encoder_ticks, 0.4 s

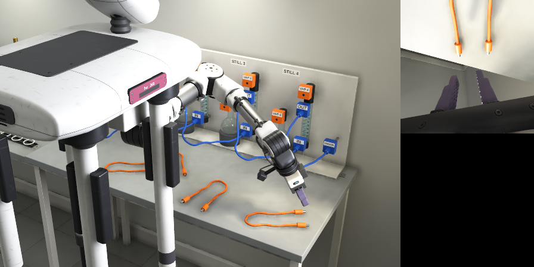R joints -4 98 103 125 -62 -67 -78, 513 -406 103, 28 -35 -89, 78 62 0, 32. Torso joints 677. Base. Camera -819 -816 999, 77 46 -44, 51 -86 1
2007,3158,3222,3473,1347,1281,1159,32,677,0,0,2048

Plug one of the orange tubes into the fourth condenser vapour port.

2005,3122,3279,3467,1405,1344,1233,32,678,0,0,2048
